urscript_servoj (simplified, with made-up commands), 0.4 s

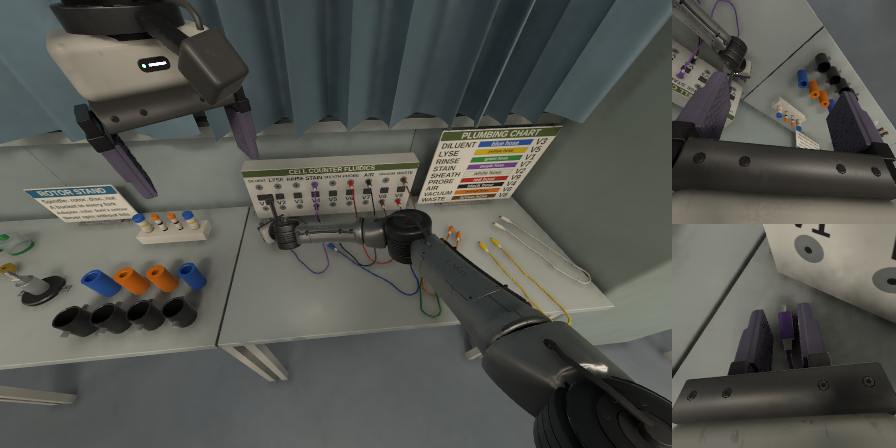R joints 71 30 -90 68 18 -39 -105, 770 -211 24, 86 2 -50, 2 -100 0, 27. L joints 137 -2 -106 63 139 -98 62, 471 -76 477, 0 0 -100, 0 100 0, 94. Torso joints 256. Base. Camera 220 -51 604, 51 -44 -74, -65 -76 0
right: servoj([1.2348, 0.5172, -1.5687, 1.1916, 0.3110, -0.6810, -1.8243])
right: rq_move(183)
left: servoj([2.3906, -0.0266, -1.8507, 1.1066, 2.4241, -1.7128, 1.0766])
left: rq_move(0)
set_torso([0.256])
set_base([0.000, 0.000, 0.0000])

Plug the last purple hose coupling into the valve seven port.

right: servoj([1.2302, 0.5136, -1.5682, 1.1830, 0.3055, -0.6740, -1.8213])
right: rq_move(254)
